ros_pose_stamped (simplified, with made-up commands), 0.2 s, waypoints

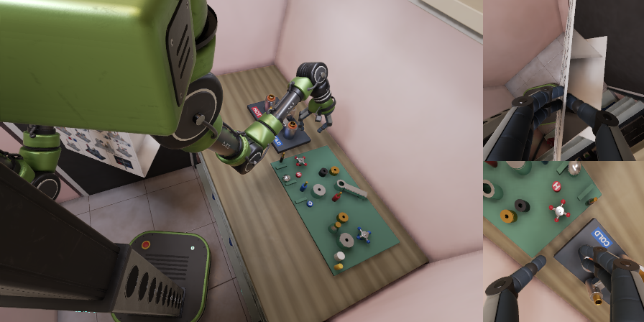R 464 -623 1011, -1 -1 -100, 21 98 -1, 52, tips 0 -35 146, 12 33 147, -12 36 147. L 406 223 1072, -4 28 -96, 94 -32 -13, 0, tips 0 7 144, 12 -6 146, -12 -7 146. Base. Camera -175 -321 1671, 56 -4 -82, 5 -100 8
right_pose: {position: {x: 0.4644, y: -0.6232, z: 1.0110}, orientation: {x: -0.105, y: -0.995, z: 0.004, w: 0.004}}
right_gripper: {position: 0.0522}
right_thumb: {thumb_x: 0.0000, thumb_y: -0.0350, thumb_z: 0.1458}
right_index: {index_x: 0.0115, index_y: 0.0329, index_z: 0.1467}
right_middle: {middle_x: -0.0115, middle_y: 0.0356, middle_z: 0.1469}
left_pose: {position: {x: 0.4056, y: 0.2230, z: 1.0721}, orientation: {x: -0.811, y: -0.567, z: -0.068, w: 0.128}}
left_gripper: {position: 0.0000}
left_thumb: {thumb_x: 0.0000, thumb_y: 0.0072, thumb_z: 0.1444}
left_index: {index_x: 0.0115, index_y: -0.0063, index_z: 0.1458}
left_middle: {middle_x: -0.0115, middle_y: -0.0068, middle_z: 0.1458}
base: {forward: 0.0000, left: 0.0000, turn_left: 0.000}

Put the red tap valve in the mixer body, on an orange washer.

right_pose: {position: {x: 0.4082, y: -0.6646, z: 1.0007}, orientation: {x: -0.105, y: -0.994, z: 0.001, w: 0.002}}
right_gripper: {position: 0.0314}
right_thumb: {thumb_x: 0.0000, thumb_y: -0.0236, thumb_z: 0.1458}
right_index: {index_x: 0.0115, index_y: 0.0244, index_z: 0.1467}
right_middle: {middle_x: -0.0115, middle_y: 0.0232, middle_z: 0.1470}
left_pose: {position: {x: 0.4055, y: 0.2227, z: 1.0733}, orientation: {x: -0.811, y: -0.567, z: -0.068, w: 0.128}}
left_thumb: {thumb_x: 0.0000, thumb_y: -0.0187, thumb_z: 0.1285}
left_index: {index_x: 0.0115, index_y: 0.0159, index_z: 0.1335}
left_middle: {middle_x: -0.0115, middle_y: 0.0155, middle_z: 0.1335}
